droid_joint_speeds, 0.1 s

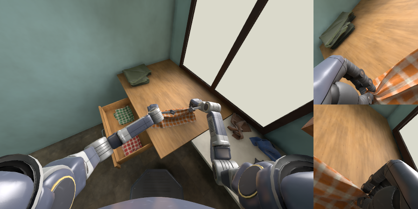R joints 41 23 -38 77 26 -53 -17, 582 -267 846, 11 2 -99, 98 17 11, 0, tips 16 40 124, 20 53 126, 2 48 125, -13 47 122, -28 49 109. L joints 9 33 -67 77 -9 -72 69, 535 9 844, 10 2 -99, -98 -14 -10, 0, tips 15 -41 123, 25 -51 125, 6 -52 124, -10 -43 56, -22 -41 51. Torso joints 653. Base. Head 0 52. Camera 109 -1 1507, 62 0 -79, 0 -100 0

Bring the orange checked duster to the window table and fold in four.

[0.03, -0.02, 0.04, 0.17, 0.07, 0.04, -0.04, 1.00, 0.000, 0.000, 0.000, 0.000, 0.000, 0.000, 0.000, 0.000, 0.000, 0.000, 0.000, 0.000, 0.000, 0.000, 0.000, 0.02, 0.03, -0.01, 0.18, -0.15, -0.12, -0.01, 1.00, 0.000, 0.000, 0.000, 0.000, 0.000, 0.000, 0.000, 0.000, 0.000, 0.000, 0.000, 0.000, 0.000, 0.000, 0.000, -0.001, 0.000, 0.000, 0.00, 0.00, 0.00]
